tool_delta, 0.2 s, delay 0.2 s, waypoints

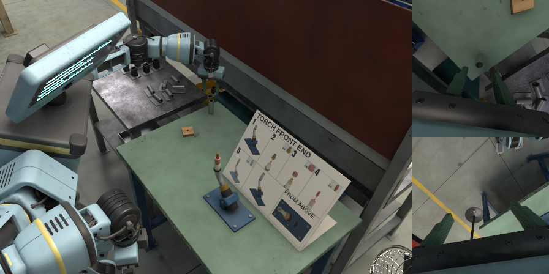R -173 804 406, 0 100 0, -17 0 99, 110. L 27 955 1307, 1 100 0, -96 1 27, 48. Base. Camera 1090, 0 69 72, 100 0 0

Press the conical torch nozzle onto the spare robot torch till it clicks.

R500500500 L495501517500500494500 B500499500
